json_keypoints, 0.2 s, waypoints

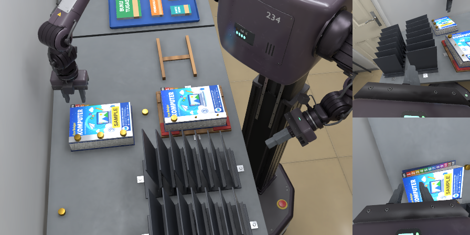R 399 -481 109, 0 0 -100, -68 73 0, 42. L 155 125 187, 75 -43 -51, -63 -69 -36, 0. Base. Camera 836 363 1252, -43 -39 -82, -67 74 0
{"right": {"points": [398.5, -481.4, 228.8, 419.9, -504.1, 108.8, 377.5, -458.5, 108.8]}, "left": {"points": [64.8, 176.4, 248.2, 148.2, 118.0, 183.9, 160.9, 131.8, 191.0]}, "base": [0.0, 0.0, 0.000]}

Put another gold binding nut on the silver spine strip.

{"right": {"points": [398.1, -481.5, 228.8, 419.5, -504.3, 108.8, 377.1, -458.6, 108.8]}, "left": {"points": [64.5, 176.3, 248.2, 148.0, 117.9, 183.9, 160.6, 131.6, 191.0]}, "base": [20.4, 21.9, 0.114]}
